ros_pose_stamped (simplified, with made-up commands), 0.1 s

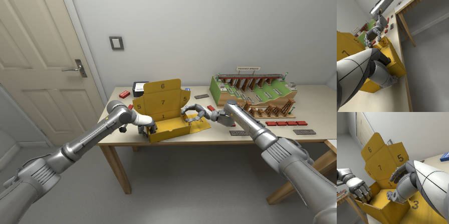R 722 -113 930, -28 91 -29, 89 37 28, 34, tips 15 28 132, 24 77 135, 7 80 135, -9 84 131. L 630 92 883, 2 -5 -100, -29 95 -5, 4, tips 17 -41 132, 24 -60 133, 6 -62 132, -12 -63 130. Base. Camera 135 0 1480, 75 -2 -66, -2 -100 0
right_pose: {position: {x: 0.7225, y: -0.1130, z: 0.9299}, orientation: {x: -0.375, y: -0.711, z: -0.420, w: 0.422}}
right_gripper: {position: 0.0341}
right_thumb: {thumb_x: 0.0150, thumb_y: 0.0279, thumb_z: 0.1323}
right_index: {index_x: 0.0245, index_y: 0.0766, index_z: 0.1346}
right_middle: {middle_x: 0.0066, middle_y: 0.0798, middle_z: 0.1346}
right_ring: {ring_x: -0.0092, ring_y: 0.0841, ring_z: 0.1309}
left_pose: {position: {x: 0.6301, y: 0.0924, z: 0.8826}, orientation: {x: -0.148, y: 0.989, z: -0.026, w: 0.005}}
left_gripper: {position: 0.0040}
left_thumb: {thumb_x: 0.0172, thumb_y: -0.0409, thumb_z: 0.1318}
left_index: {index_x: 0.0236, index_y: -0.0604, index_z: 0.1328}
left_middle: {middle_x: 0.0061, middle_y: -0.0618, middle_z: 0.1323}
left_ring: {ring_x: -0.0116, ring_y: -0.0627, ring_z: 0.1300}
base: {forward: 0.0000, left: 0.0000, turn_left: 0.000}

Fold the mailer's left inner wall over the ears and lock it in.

right_pose: {position: {x: 0.7213, y: -0.1127, z: 0.9178}, orientation: {x: -0.375, y: -0.707, z: -0.421, w: 0.427}}
right_gripper: {position: 0.0186}
right_thumb: {thumb_x: 0.0150, thumb_y: 0.0369, thumb_z: 0.1313}
right_index: {index_x: 0.0245, index_y: 0.0726, index_z: 0.1346}
right_middle: {middle_x: 0.0066, middle_y: 0.0778, middle_z: 0.1346}
right_ring: {ring_x: -0.0117, ring_y: 0.0833, ring_z: 0.1312}
left_pose: {position: {x: 0.6310, y: 0.0905, z: 0.8816}, orientation: {x: -0.144, y: 0.989, z: -0.031, w: 0.003}}
left_gripper: {position: 0.0000}
left_thumb: {thumb_x: 0.0208, thumb_y: -0.0727, thumb_z: 0.1150}
left_index: {index_x: 0.0216, index_y: -0.0464, index_z: 0.1268}
left_middle: {middle_x: 0.0060, middle_y: -0.0565, middle_z: 0.1299}
left_ring: {ring_x: -0.0107, ring_y: -0.0604, ring_z: 0.1294}
